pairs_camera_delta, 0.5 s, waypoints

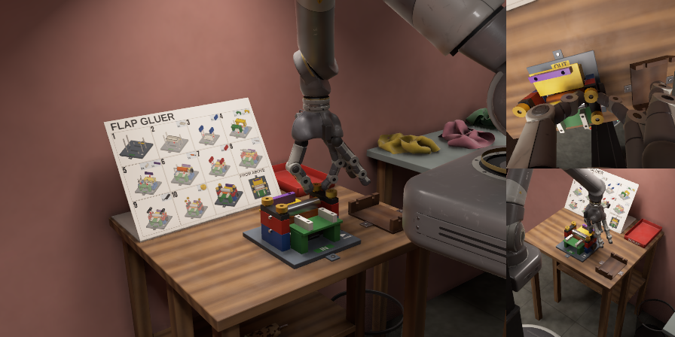R 149 34 1233, 4 95 31, 96 -13 26, 17, tips 0 -21 175, 30 109 170, 0 19 177, -30 110 169. Base. Camera 547, -4 -95 -32

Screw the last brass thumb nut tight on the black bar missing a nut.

position x=-1 y=-1 z=+4 rotation rx=+1.4 ry=+27.2 rz=+8.8 grip=-13 thumb thumb_x=+0 thumb_y=+20 thumb_z=-8 index index_x=+0 index_y=-8 index_z=+4 middle middle_x=+0 middle_y=-30 middle_z=-14 ring ring_x=+0 ring_y=-13 ring_z=+7 | base forward=+0 left=+0 turn_left=+0.0
